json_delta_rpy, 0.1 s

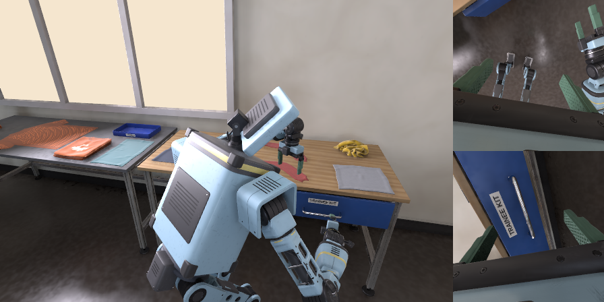R 551 -218 96, 74 52 -43, -38 -21 -90, 110. L 432 -26 404, 0 0 -100, 0 -100 0, 110. Base. Camera -440 -750 1031, 51 74 -44, 81 -58 -3

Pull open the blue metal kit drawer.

{"right": {"position": {"x": 1.3, "y": 10.1, "z": -1.1}, "rotation": {"roll": 0.2, "pitch": -0.4, "yaw": 0.9}}}
